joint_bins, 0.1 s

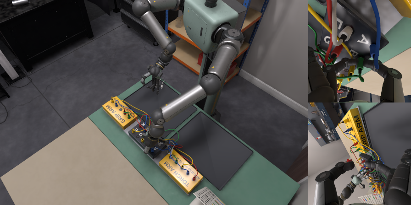R joints 106 -5 -124 118 -66 -58 35, 530 75 150, 81 27 -52, -57 13 -81, 23, tips 0 -21 128, 23 103 129, 0 19 130, -23 102 129. L joints 94 39 -121 52 -56 29 -24, 686 399 60, 14 -21 -97, 71 71 -5, 8, tips 0 16 128, 23 -104 128, 0 -10 131, -23 -104 128. Torso joints 807. Base. Camera 913 938 1271, -27 -52 -81, -88 47 -1

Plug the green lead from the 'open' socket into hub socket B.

128 128 128 128 128 128 128 45 128 128 128 128 128 128 128 128 128 128 128 128 128 128 128 128 128 128 128 0 128 128 128 128 128 128 128 128 128 128 128 128 128 128 128 128
